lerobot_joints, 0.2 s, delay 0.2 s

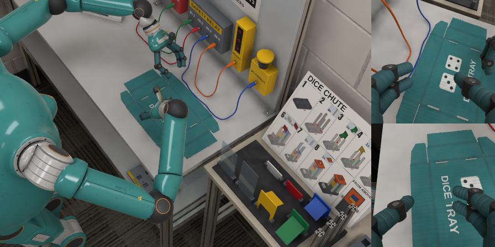R joints 56 50 -29 107 88 -74 54, 482 -81 78, 6 66 -75, 100 -7 2, 51, tips 0 -34 145, 12 34 146, -12 34 146. L joints 96 45 -68 73 110 -56 59, 621 -4 132, 14 -64 -75, -95 -29 8, 55, tips 0 37 145, 12 -35 147, -12 -35 147. Torso joints 441. Base. Camera -88 -1018 1527, 35 46 -81, 82 -58 3
{"right_j1.pos": 56.4, "right_j2.pos": 50.5, "right_j3.pos": -28.9, "right_j4.pos": 106.7, "right_j5.pos": 87.7, "right_j6.pos": -74.4, "right_j7.pos": 54.4, "right_grip.pos": 41, "right_thumb_x.pos": 0.0, "right_thumb_y.pos": -34.5, "right_thumb_z.pos": 145.3, "right_index_x.pos": 11.5, "right_index_y.pos": 33.7, "right_index_z.pos": 146.3, "right_middle_x.pos": -11.5, "right_middle_y.pos": 33.7, "right_middle_z.pos": 146.3, "left_j1.pos": 95.8, "left_j2.pos": 45.2, "left_j3.pos": -68.2, "left_j4.pos": 72.5, "left_j5.pos": 110.2, "left_j6.pos": -55.8, "left_j7.pos": 58.8, "left_grip.pos": 44, "left_thumb_x.pos": 0.0, "left_thumb_y.pos": 36.9, "left_thumb_z.pos": 145.3, "left_index_x.pos": 11.5, "left_index_y.pos": -35.1, "left_index_z.pos": 146.7, "left_middle_x.pos": -11.5, "left_middle_y.pos": -35.1, "left_middle_z.pos": 146.7, "t1.pos": 441.2, "forward.pos": 0.0, "left.pos": 0.0, "turn_left.pos": 0.0}

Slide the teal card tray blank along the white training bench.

{"right_j1.pos": 53.6, "right_j2.pos": 46.3, "right_j3.pos": -32.7, "right_j4.pos": 103.6, "right_j5.pos": 82.3, "right_j6.pos": -70.2, "right_j7.pos": 52.0, "right_grip.pos": 40, "right_thumb_x.pos": 0.0, "right_thumb_y.pos": -33.5, "right_thumb_z.pos": 145.3, "right_index_x.pos": 11.5, "right_index_y.pos": 33.7, "right_index_z.pos": 147.3, "right_middle_x.pos": -11.5, "right_middle_y.pos": 33.8, "right_middle_z.pos": 147.3, "left_j1.pos": 95.8, "left_j2.pos": 45.2, "left_j3.pos": -68.2, "left_j4.pos": 72.6, "left_j5.pos": 110.2, "left_j6.pos": -55.8, "left_j7.pos": 58.8, "left_grip.pos": 44, "left_thumb_x.pos": 0.0, "left_thumb_y.pos": 36.9, "left_thumb_z.pos": 145.3, "left_index_x.pos": 11.5, "left_index_y.pos": -35.8, "left_index_z.pos": 146.1, "left_middle_x.pos": -11.5, "left_middle_y.pos": -35.8, "left_middle_z.pos": 146.1, "t1.pos": 441.2, "forward.pos": 0.0, "left.pos": -0.1, "turn_left.pos": 0.0}
